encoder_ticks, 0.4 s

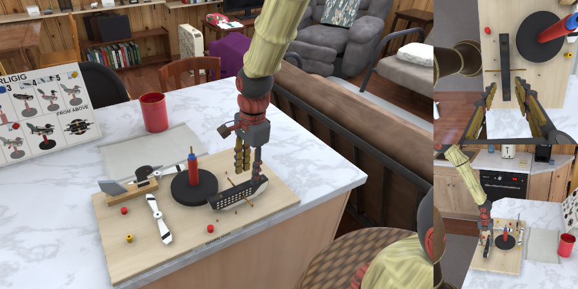R joints 10 14 40 100 0 25 84, 508 -81 122, 0 0 -100, 100 -6 0, 46. Torso joints 416. Base. Camera 31 328 692, 67 -43 -60, -55 -84 -2
2159,2212,2498,3189,2050,2336,3000,46,416,0,0,2048

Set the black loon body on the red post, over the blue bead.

2158,2249,2516,3170,2050,2300,3002,46,416,0,0,2048
